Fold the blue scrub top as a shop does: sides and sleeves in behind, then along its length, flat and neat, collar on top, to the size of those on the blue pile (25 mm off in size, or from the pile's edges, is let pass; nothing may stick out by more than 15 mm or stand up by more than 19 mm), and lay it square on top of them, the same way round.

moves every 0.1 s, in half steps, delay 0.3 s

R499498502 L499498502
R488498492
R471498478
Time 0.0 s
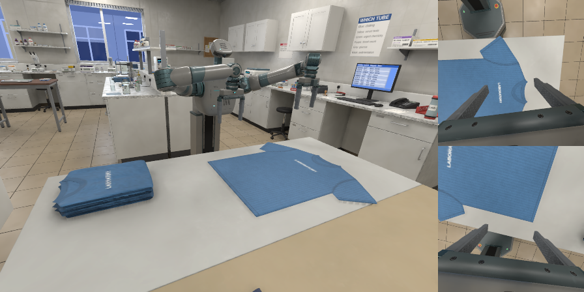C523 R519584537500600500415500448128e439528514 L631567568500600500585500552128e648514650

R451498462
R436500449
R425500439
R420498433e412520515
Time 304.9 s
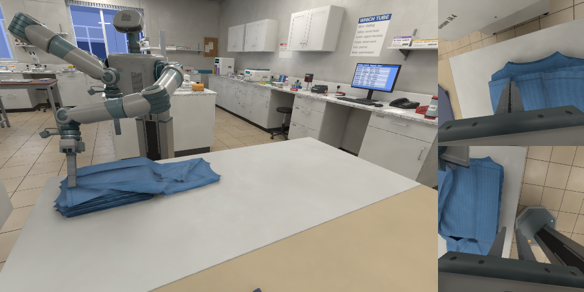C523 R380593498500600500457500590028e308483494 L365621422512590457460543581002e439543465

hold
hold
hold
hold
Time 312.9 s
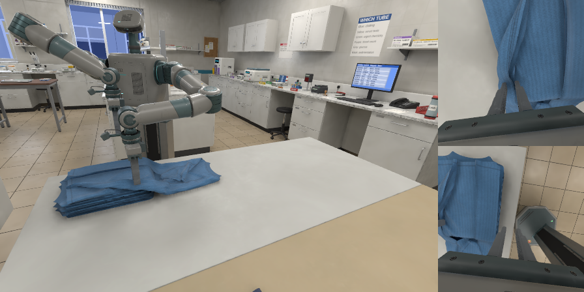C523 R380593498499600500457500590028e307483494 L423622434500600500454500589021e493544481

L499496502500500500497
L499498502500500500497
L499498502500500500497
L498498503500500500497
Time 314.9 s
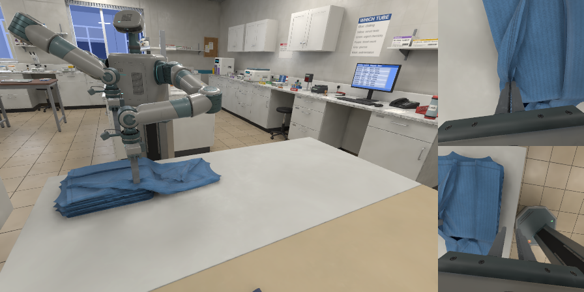C523 R380593498499600500457500590028e307483494 L423621434500600500454500589003e493544481

L499452502e501474496
L498450503500502500500
L497452505498502499500
L497454508495502497500
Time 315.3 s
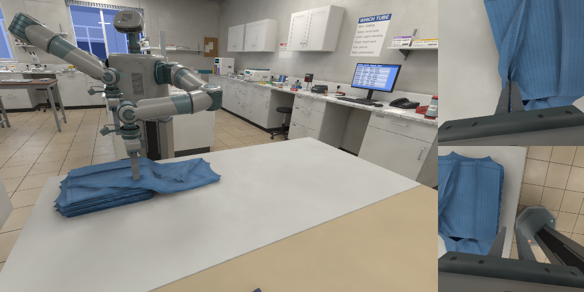C523 R380593498499600500457500590028e307483494 L423615434500600500454500589003e494540481

L494458508493502496500
L494462508
L495468511495502497500
L496474509
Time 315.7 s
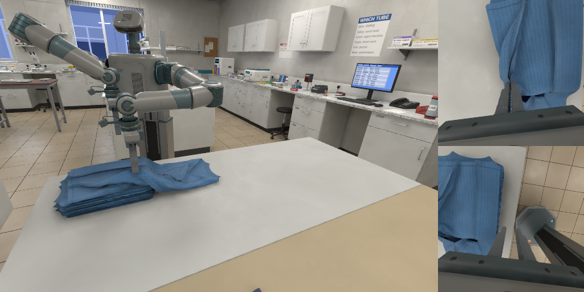C523 R380593498499600500457500590028e307483494 L422608435501600498455503589003e494536481

hold
hold
hold
hold
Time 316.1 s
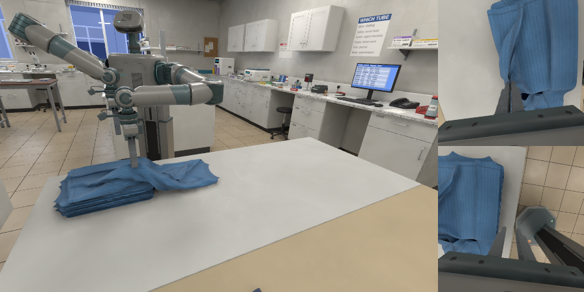C523 R380593498499600500457500590028e307483494 L422604436502600495455505589003e494535481

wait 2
L499502497
L502510494502502501500
L504518491503502502500
L506526487503500502500
L507532483505500503500
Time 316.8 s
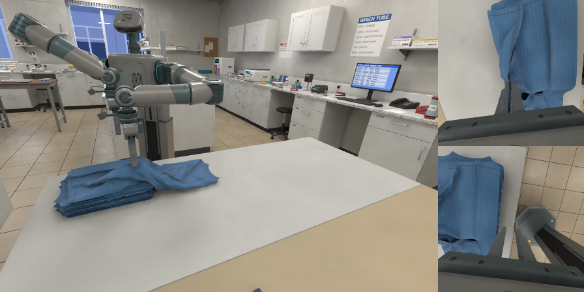C523 R380593498499600500457500590028e307483494 L422604436502600496456505589003e494535481

L507536483
L508540484503500502500
L510544485
L509544487
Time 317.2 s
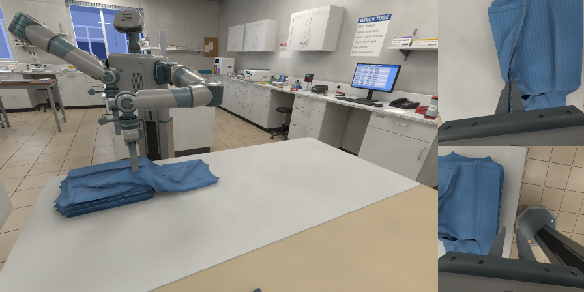C523 R380593498499600500457500590028e307483494 L423610433501600499456501590003e494537480

L508544488
L506538492
L504532493
L502520497
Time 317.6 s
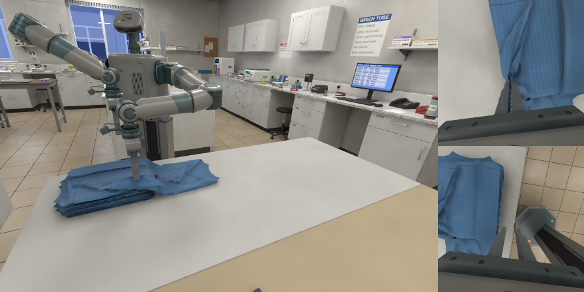C523 R380593498499600500457500590028e307483494 L425617430500600500456500590003e493541481

hold
hold
L499498502
hold
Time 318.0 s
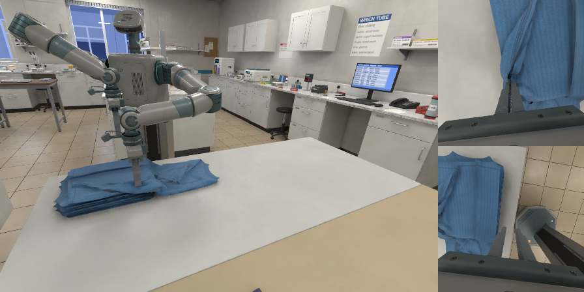C523 R380593498499600500457500590028e307483494 L426622429500600500456500590003e493543481

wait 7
L499498502500500500522
hold
hold
hold
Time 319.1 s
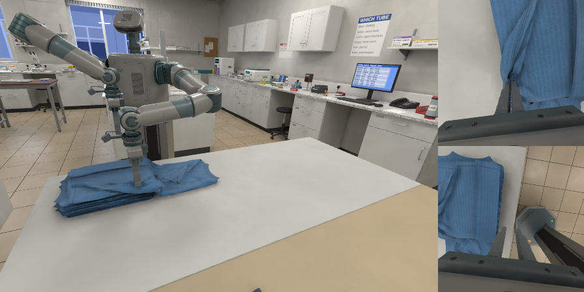C523 R380593498499600500457500590028e307483494 L426622429500600499456500590006e493543481

hold
L498494503
L496490502
L496484499
L494482498
hold
L497490501
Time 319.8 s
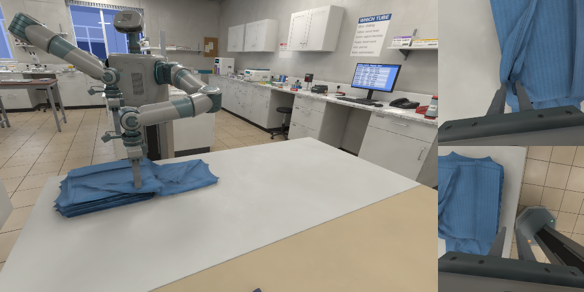C523 R380593498499600500457500590028e307483494 L426621429500600500456500590025e493543481

hold
hold
hold
hold
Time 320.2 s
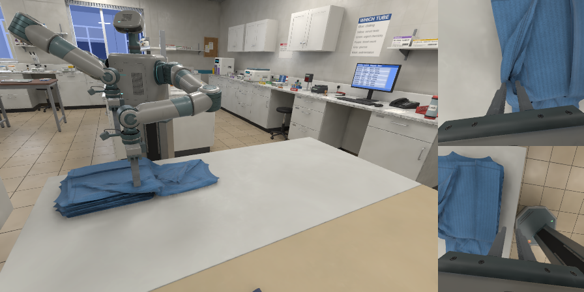C523 R380593498499600500457500590028e307483494 L425619428500600500456500590025e492542480

L503498507503500499500
L509498508
L512496511
L512496511
L509498511
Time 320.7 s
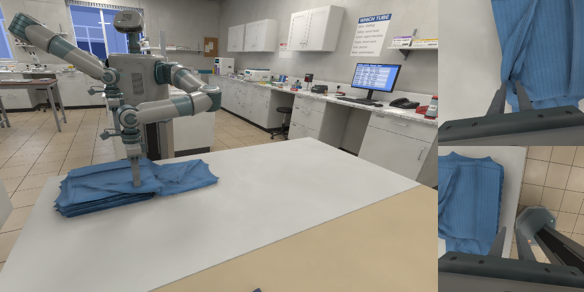C523 R380593498499600500457500590028e307483494 L426619429500600500456500590025e492542481

L508500510
L506504509
L505506506
L504506505
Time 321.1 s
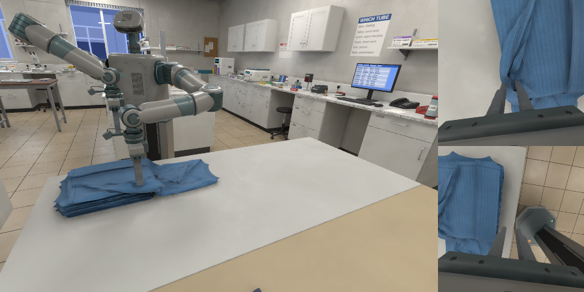C523 R380593498499600500457500590028e307483494 L428619430500600501456499590025e494542482

hold
hold
hold
L498496503500500500497
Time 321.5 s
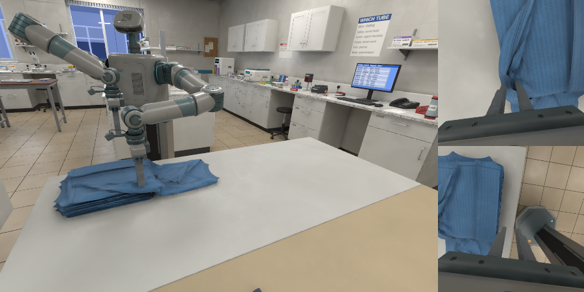C523 R380593498499600500457500590028e307483494 L429621431500600501456499590025e495542482

hold
L498496503500500500497
hold
L499498502500500500497
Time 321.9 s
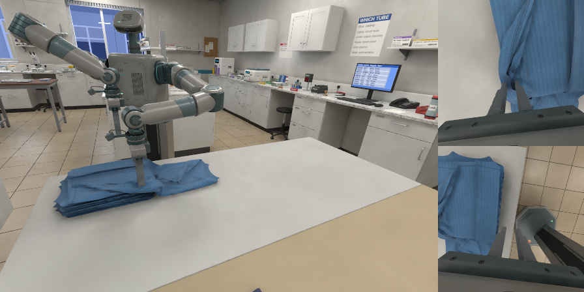C523 R380593498499600500457500590028e307483494 L429621431500600501456499590022e495542482

hold
L499498502500500500497
hold
L498498503498500499497
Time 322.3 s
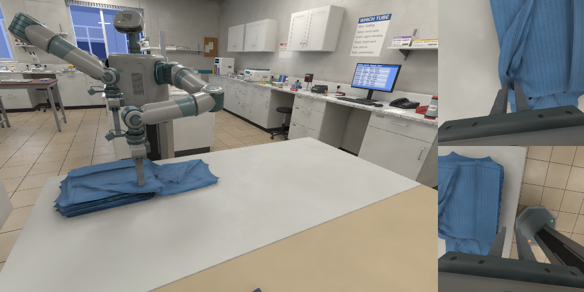C523 R380593498499600500457500590028e307483494 L429620431500600501456499590016e495542482

hold
L498498503500500500497
L499496502
L499496502500500500497
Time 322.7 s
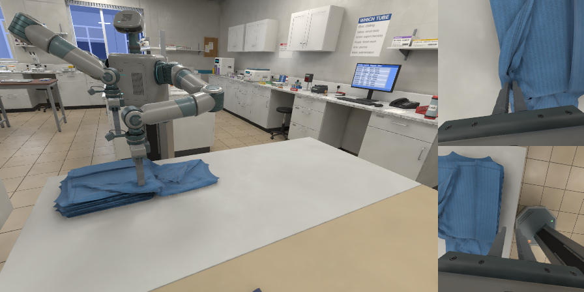C523 R380593498499600500457500590028e307483494 L429621431500600501456499590010e495542482

hold
hold
hold
hold
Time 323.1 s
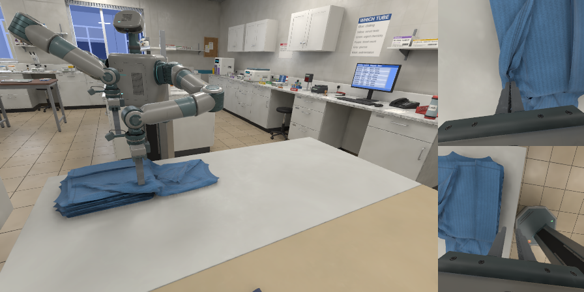C523 R380593498499600500457500590028e307483494 L429620431500600501456499590002e495542482

L499488502500500500506
L498476503
L498464503
L497458505498500499500
L498458503
L498462503
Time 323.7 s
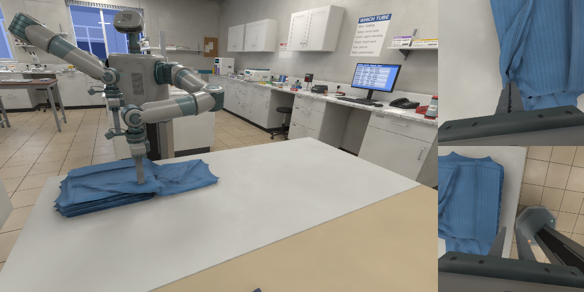C523 R380593498499600500457500590028e307483494 L429618431500600501456499590003e495541482

L498472503
hold
hold
hold
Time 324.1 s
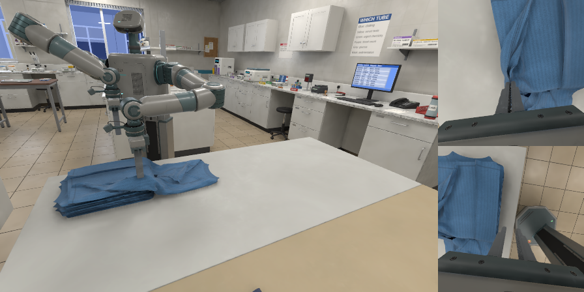C523 R380593498499600500457500590028e307483494 L428612431500600500456500590003e496539482

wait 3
L499502497499498502500
L500506493
L503512488
L504514483
L504518481
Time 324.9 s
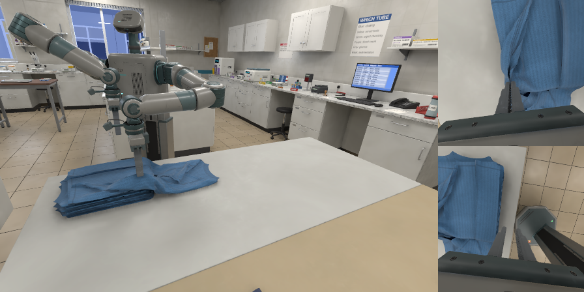C523 R380593498499600500457500590028e307483494 L428612431500600500455500589003e496539482

L505520479
L503524478
L503524478497500501500
L504524481e487508494
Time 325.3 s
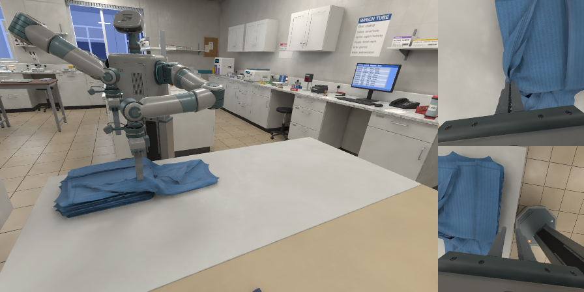C523 R380593498499600500457500590028e307483494 L429615428500600500455499589003e495540482

L504522481e486508493
L503520485e486508493
L501516488e486510493
L500510493e491508496
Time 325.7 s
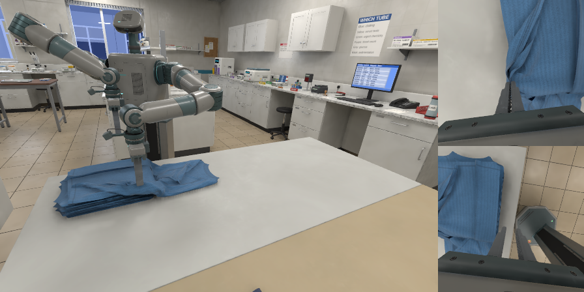C523 R380593498499600500457500590028e307483494 L430619424499600500455500589003e493541481

Le492502494
hold
hold
hold
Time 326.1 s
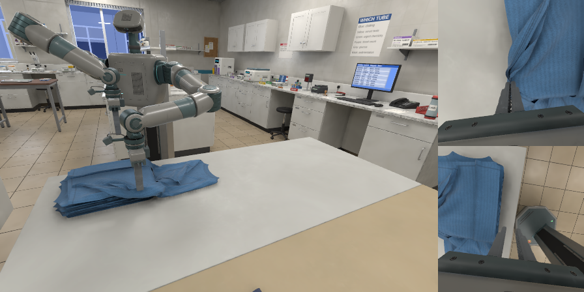C523 R380593498499600500457500590028e307483494 L430622422499600500455500589003e492542480

hold
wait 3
L499496502500500500527
hold
L498494499501502498500
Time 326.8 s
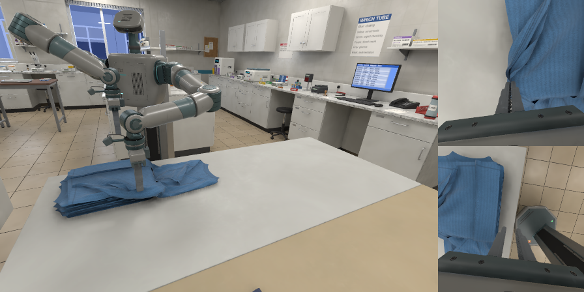C523 R380593498499600500457500590028e307483494 L430622422499600499455500589003e492542480

hold
L498494499
L498496499
hold
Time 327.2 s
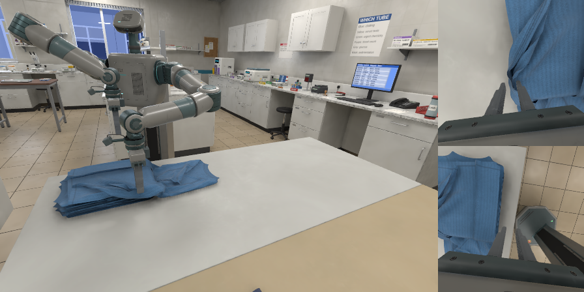C523 R380593498499600500457500590028e307483494 L430621421500600500456500590030e491542480

hold
hold
hold
L497486501
L496478499
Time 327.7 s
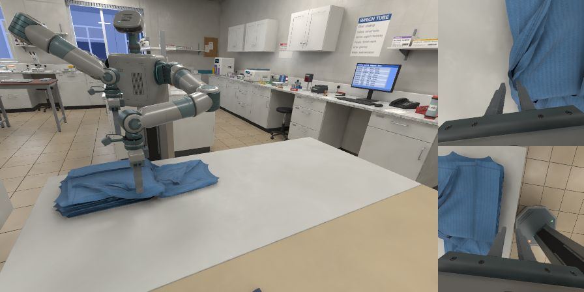C523 R380593498499600500457500590028e307483494 L430621421500600500456500590030e491542480

L492472497
L491476496
L484482492498502499500
L480490487
L476494481500504500500
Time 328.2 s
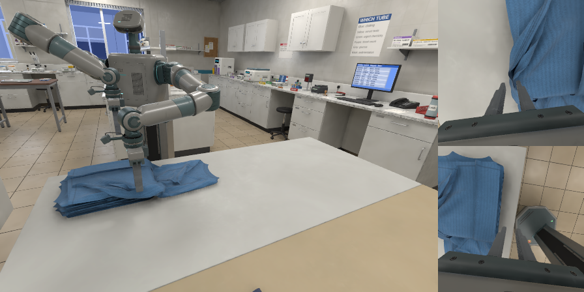C523 R380593498499600500457500590028e307483494 L430619420500600500456500590030e490540479

L475496480500504500500
L476500481500506500500
L480506487
L487514491498504499500
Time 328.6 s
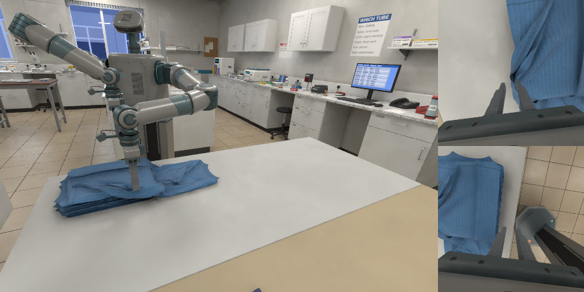C523 R380593498499600500457500590028e307483494 L427617418500600500457500590030e488540478

L493520496498504499500
L496524499
L497524501500502500500
L499518502
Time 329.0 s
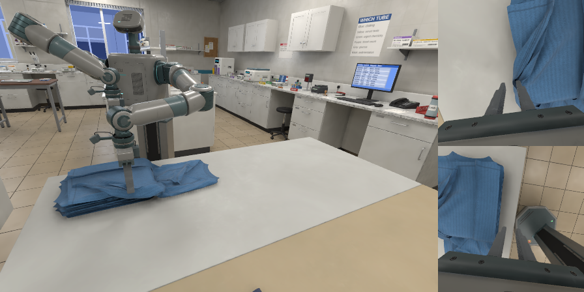C523 R380593498499600500457500590028e307483494 L424618415500600500459500591030e484541476

L499508502
hold
hold
hold
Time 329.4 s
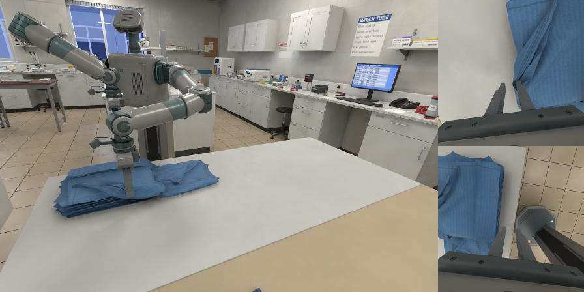C523 R380593498499600500457500590028e307483494 L424623415500600500460500592030e483543475

L497498505500500500496
L496498507
L496500509500500500496
L496500509
L496500509500500500496
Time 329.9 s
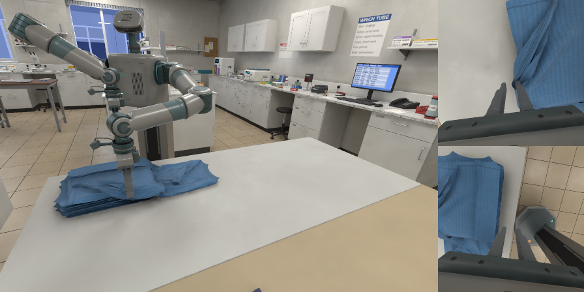C523 R380593498499600500457500590028e307483494 L424623415500600500460500592026e483543475

hold
L497498505500500500496
hold
L498498503500500500496
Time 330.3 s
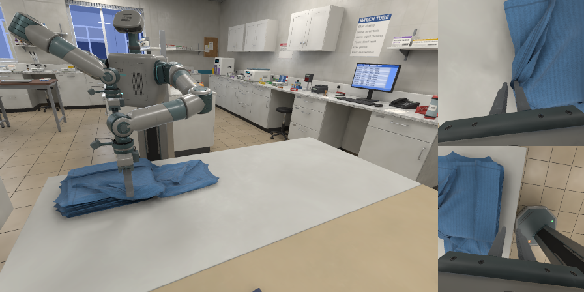C523 R380593498499600500457500590028e307483494 L423623416500600500460500592018e483543476

hold
L498498503500500500497
hold
L498496503500500500497
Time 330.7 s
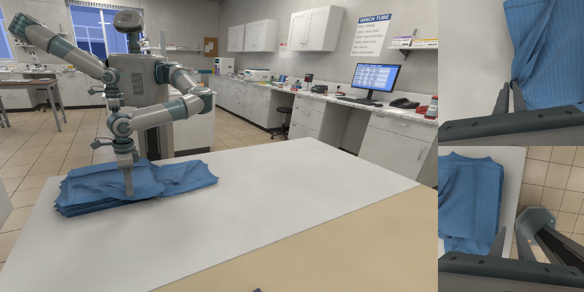C523 R380593498499600500457500590028e307483494 L423623416500600500460500592010e483543476

hold
hold
hold
hold
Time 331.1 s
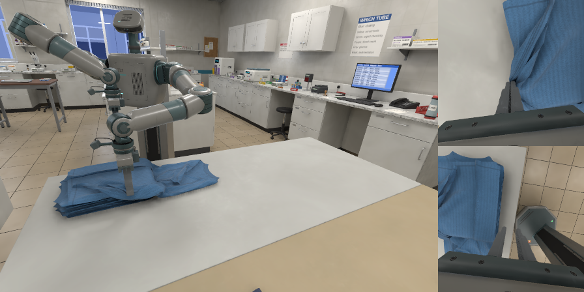C523 R380593498499600500457500590028e307483494 L423623416500600500460500592001e483543476

L499490504498498499506
L498482506
L497472508
L497464512500498500500
L495458514
L496456517500496500500
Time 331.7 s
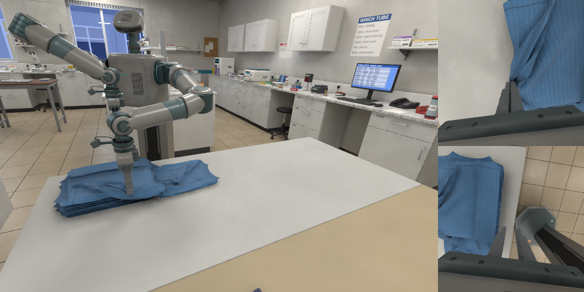C523 R380593498499600500457500590028e307483494 L423621417500600500460501592002e484542476

L494456520
L494458523
L493460524500498500500
L493462524
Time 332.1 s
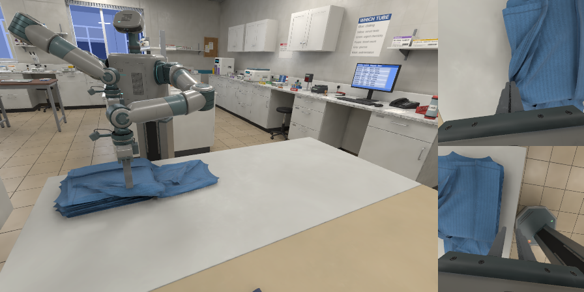C523 R380593498499600500457500590028e307483494 L422615419500600499458501591002e485539476

L493468524502498501500
L494474520
L495482514
hold
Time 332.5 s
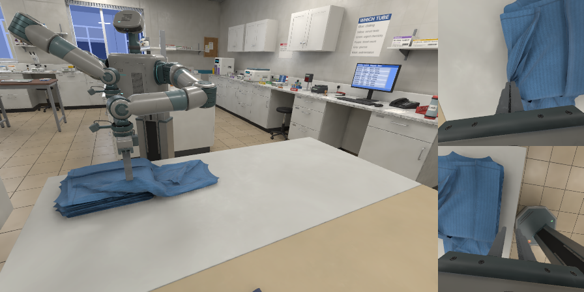C523 R380593498499600500457500590028e307483494 L422609422500600499457501591002e487537477

hold
hold
hold
hold
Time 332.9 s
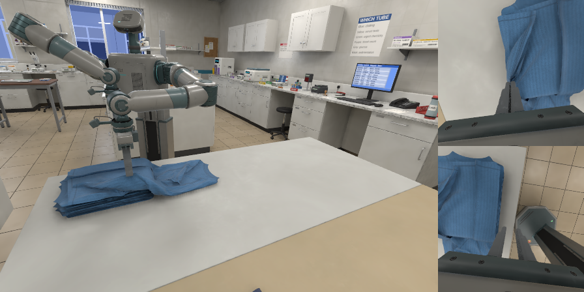C523 R380593498499600500457500590028e307483494 L421607424500600500457500590002e488536477

hold
L498496503
hold
L498496503498498499500
L498498503
hold
L498498503500500500500
hold
L499494502
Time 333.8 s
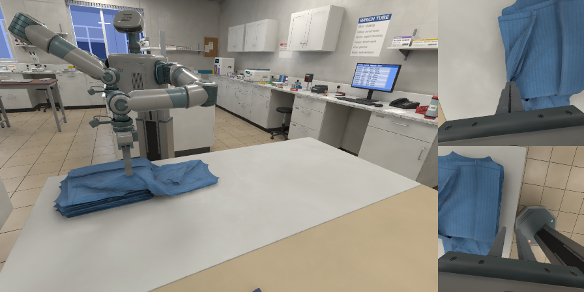C523 R380593498499600500457500590028e307483494 L421607424500600500457500590002e488536477

L499488502
L497480501
L496474502
L496468502500502500500
L498468503
L498468503
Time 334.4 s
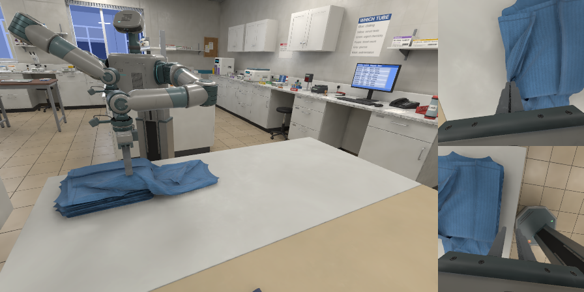C523 R380593498499600500457500590028e307483494 L421605424500600500457500590002e488535477

L498472503
L499478502
hold
hold
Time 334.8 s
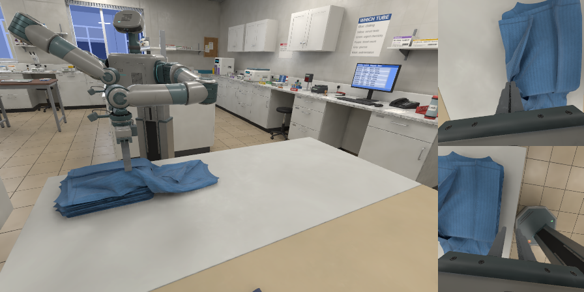C523 R380593498499600500457500590028e307483494 L421601424500600500457500590002e488533477

hold
hold
hold
R499500502498498499514
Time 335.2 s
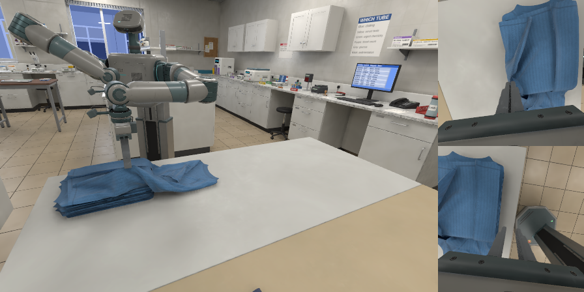C523 R380593498499600500457500590028e307483494 L421599424500600500457500590002e488532477

R501500498497494498500
R504504493494490498500
R510506490491484499500
R512508486487482498500
R514508483485478497500
R515510481483476496500
